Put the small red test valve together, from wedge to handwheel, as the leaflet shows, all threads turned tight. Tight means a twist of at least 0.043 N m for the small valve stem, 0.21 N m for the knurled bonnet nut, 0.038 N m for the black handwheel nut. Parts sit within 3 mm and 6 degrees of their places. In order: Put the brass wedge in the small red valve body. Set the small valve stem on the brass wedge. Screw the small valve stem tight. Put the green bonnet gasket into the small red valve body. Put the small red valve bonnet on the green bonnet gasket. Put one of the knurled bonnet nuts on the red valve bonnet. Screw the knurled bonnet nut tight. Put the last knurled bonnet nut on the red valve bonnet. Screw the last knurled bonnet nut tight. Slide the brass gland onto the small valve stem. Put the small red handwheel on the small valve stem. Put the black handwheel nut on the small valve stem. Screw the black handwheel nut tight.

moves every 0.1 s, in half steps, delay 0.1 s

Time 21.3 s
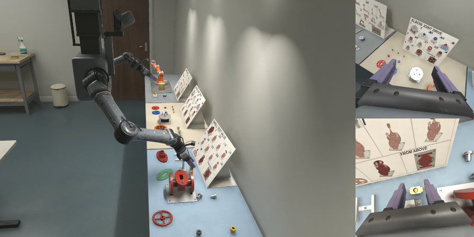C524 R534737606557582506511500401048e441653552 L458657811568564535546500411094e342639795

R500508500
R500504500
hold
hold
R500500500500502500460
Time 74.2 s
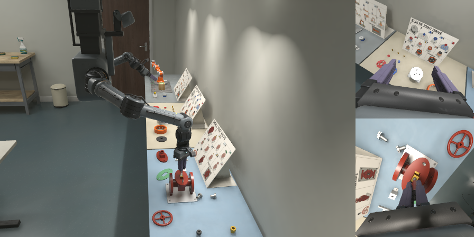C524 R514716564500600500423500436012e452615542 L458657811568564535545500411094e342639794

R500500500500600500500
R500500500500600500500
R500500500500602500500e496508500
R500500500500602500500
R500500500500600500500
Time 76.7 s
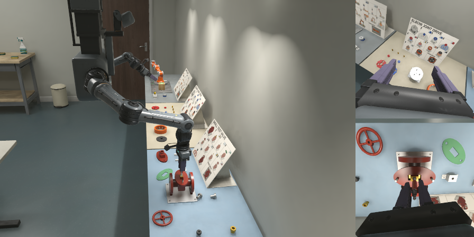C524 R514716565499600500462500592022e450621542 L458657811568564535545500411094e342639795

R500500500500398500500
R497500499500398500500
R500500500500398500500e503486501
R500500500500398500500
R502500499500398500500
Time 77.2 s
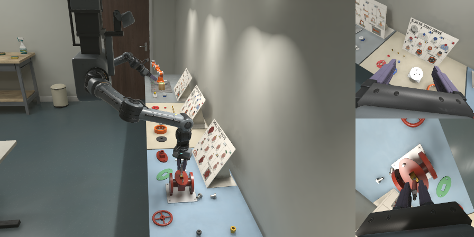C524 R514716564500600500402500519022e451618542 L458657811568564535545500411094e342639794

R500500500500398500500
R501500502500398500500e503482501
R500500500500398500500
R500500500500398500500
R500500500500398500500
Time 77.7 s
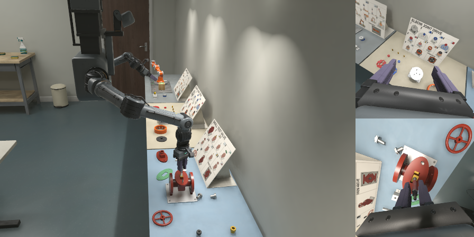C524 R514716564500600500430500429022e452614542 L458658811568564535546500411094e342639794

R500500500500398500500
R500500500502398499500
R500500500502398499500e503482501
R500500500500398500500
R501498502500398500500
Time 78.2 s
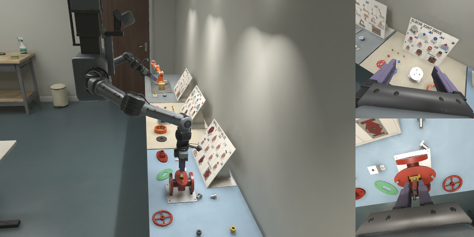C524 R514716564500600500521500402022e453611543 L458658811568564535545500411094e342639794

R500500500500398500500
R499500498500398500500
R500500500500398500500
R500500500500398500500e507480508
R500500500500406500500
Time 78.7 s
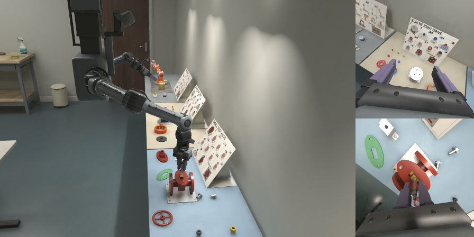C524 R514716564500600500593500464022e454607544 L458657811568564535545500411094e342639794

R500500500500442500500
R500500500
R500500500500498500500
R500500500500500500478
hold
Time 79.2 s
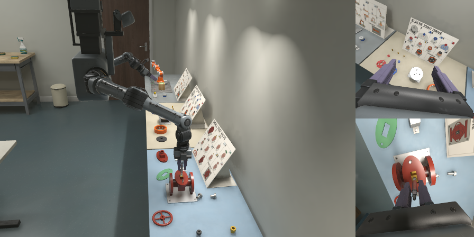C524 R514716564500600500600500509022e455605545 L458657811568564535545500411094e342639794

hold
hold
hold
hold
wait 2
R500500500500544500500
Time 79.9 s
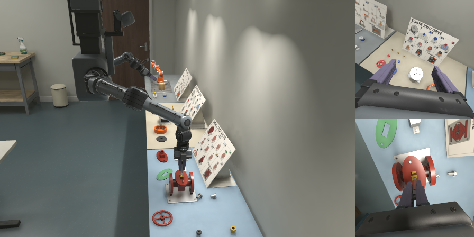C524 R514716564500600500600500508012e455605545 L458657811568564535545500411094e342639794

R500500500500586500500
R500500500500600500500
R500500500500602500500
R500500500500600500500
R500500500500600500500e497510497
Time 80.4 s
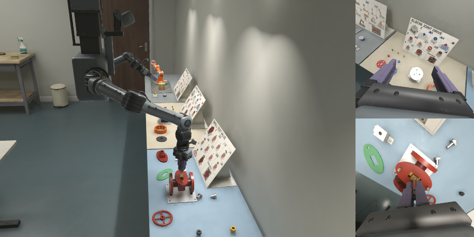C524 R514716564500600500574500433012e454608544 L458657811568564535545500411094e342639794

R500500500500602500500
R500500500500602500500
R500500500500600500500
R501500502500600500500
R501500502500600500500
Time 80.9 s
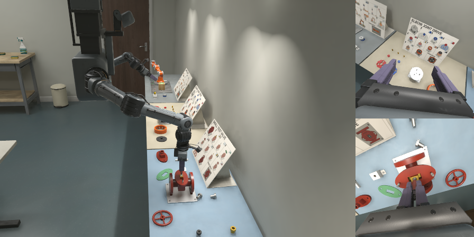C524 R514716564500600500486500401012e453612543 L458657811568564535545500411094e342639794

R500500500500600500500e495506498
R500500500500602500500
R501500502500602500500
R500500500500600500500
R500500500500600500500
